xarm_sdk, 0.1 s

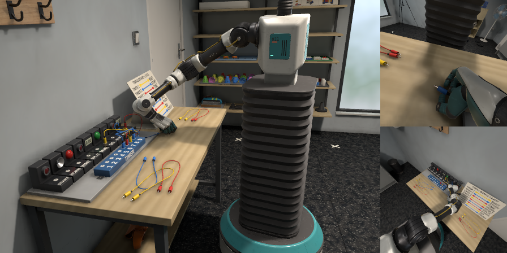R 101 -561 716, -43 0 -90, -1 100 0, 11, tips 18 28 106, 17 66 108, 6 43 74, -10 40 66, -21 39 59. Base. Camera 1466 199 1307, -85 -39 -34, -41 91 -3
arm.set_servo_cartesian([101.5, -560.7, 716.1, 179.9, -25.3, -179.2])
arm.set_gripper_position(99)
arm.move_thumb(17.6, 28.3, 106.0)
arm.move_index(17.4, 65.7, 107.6)
arm.move_middle(6.5, 43.3, 73.9)
arm.move_ring(-10.0, 39.9, 66.0)
arm.move_little(-21.1, 39.4, 59.1)
base.move(0.0, 0.0, 0.0)

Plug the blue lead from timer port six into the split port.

arm.set_servo_cartesian([101.3, -560.5, 714.4, 179.8, -25.2, -179.2])
arm.set_gripper_position(34)
arm.move_thumb(17.6, 33.3, 106.0)
arm.move_index(18.4, 60.6, 107.6)
arm.move_middle(5.7, 43.5, 73.8)
arm.move_ring(-10.0, 39.8, 66.0)
arm.move_little(-21.5, 39.4, 58.4)
base.move(0.0, -0.1, 0.0)
